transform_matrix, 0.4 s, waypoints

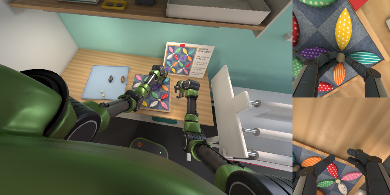R 611 -70 83, 0 0 -100, -74 -67 0, 29, tips 0 -24 145, 12 23 146, -12 23 147. L 706 99 43, 0 1 -100, 84 -54 0, 19, tips 0 19 144, 12 -17 146, -12 -16 146. Base. Camera 95 23 882, 43 16 -89, 35 -94 0
right matrix: 0.673 -0.740 0.001 0.611 -0.740 -0.673 0.003 -0.070 -0.002 -0.003 -1.000 0.083; gripper: 0.029; thumb: 0.000 -0.024 0.145; index: 0.012 0.023 0.146; middle: -0.012 0.023 0.147
left matrix: 0.536 0.845 0.000 0.706 0.844 -0.536 0.006 0.099 0.006 -0.003 -1.000 0.043; gripper: 0.019; thumb: 0.000 0.019 0.144; index: 0.012 -0.017 0.146; middle: -0.012 -0.016 0.146
base: 0.000 0.000 0.000

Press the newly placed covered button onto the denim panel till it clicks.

right matrix: 0.673 -0.740 0.001 0.611 -0.740 -0.673 0.002 -0.071 -0.001 -0.002 -1.000 0.083; gripper: 0.030; index: 0.012 0.022 0.146; middle: -0.012 0.022 0.147
left matrix: 0.536 0.844 0.000 0.691 0.844 -0.536 0.007 0.110 0.006 -0.004 -1.000 0.059; gripper: 0.027; thumb: 0.000 0.022 0.145; index: 0.012 -0.021 0.146; middle: -0.012 -0.021 0.146
